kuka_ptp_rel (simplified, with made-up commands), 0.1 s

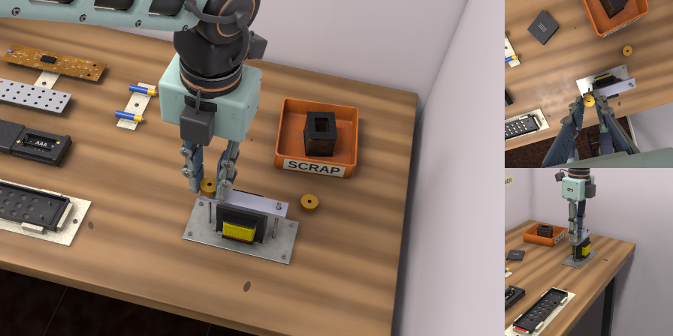R joints -14 30 -32 96 18 59 149, 528 -84 103, -1 1 -100, 12 -99 -1, 22. Torso joints 267. Camera 117 -292 727, 57 21 -79, 41 -91 6

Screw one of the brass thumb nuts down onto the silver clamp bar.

PTP_REL {A1 -0.07, A2 0.03, A3 -0.10, A4 -0.02, A5 0.06, A6 0.03, A7 0.40}
GRIP(37.4)
